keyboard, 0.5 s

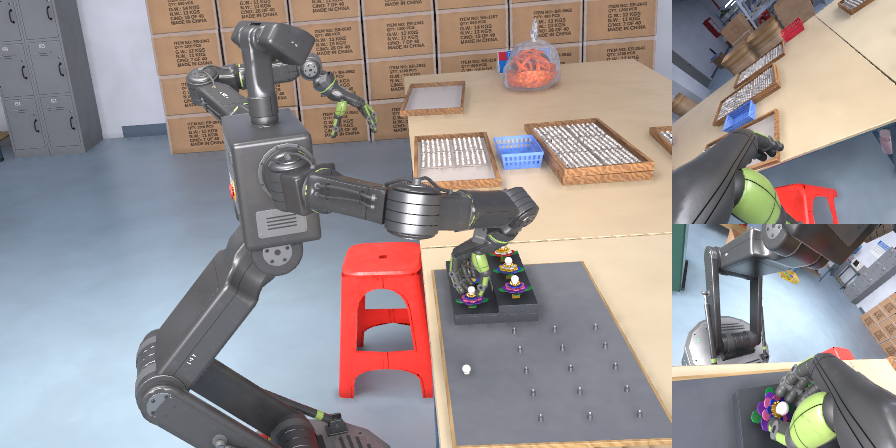R 217 743 1525, 0 100 0, -72 0 69, 24, tips 15 27 124, 21 67 125, 4 67 125, -13 67 122, -27 69 109. L 1 561 2230, 0 100 0, -98 0 -21, 96, tips 15 12 123, 21 -106 124, 4 -106 125, -13 -107 122, -28 -104 102. Base. Camera 815, -3 35 94, 100 9 0

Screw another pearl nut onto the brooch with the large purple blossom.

R> d2 q60 j1 L> w1
